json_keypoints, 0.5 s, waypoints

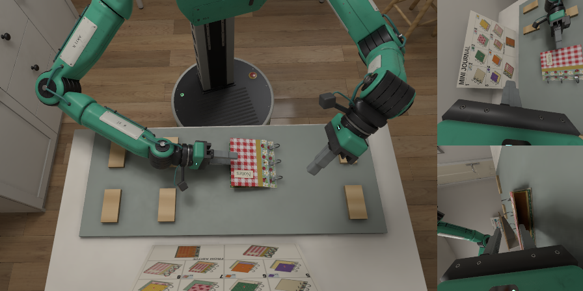R 574 -130 66, 27 93 -25, -8 -24 -97, 40. L 727 12 287, 28 -64 -71, -73 34 -59, 0. Base. Camera 883 -230 953, -38 8 -92, 29 96 -4
{"right": {"points": [541.6, -241.6, 96.0, 576.4, -122.8, 95.1, 571.8, -137.3, 36.6]}, "left": {"points": [693.0, 89.1, 372.3, 719.8, 15.5, 280.8, 734.4, 8.8, 292.7]}, "base": [0.0, 0.0, 0.000]}

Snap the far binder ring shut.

{"right": {"points": [533.1, -261.6, 111.8, 569.6, -143.5, 105.4, 565.2, -160.8, 47.6]}, "left": {"points": [692.9, 89.1, 372.2, 719.7, 15.4, 280.8, 734.3, 8.7, 292.8]}}
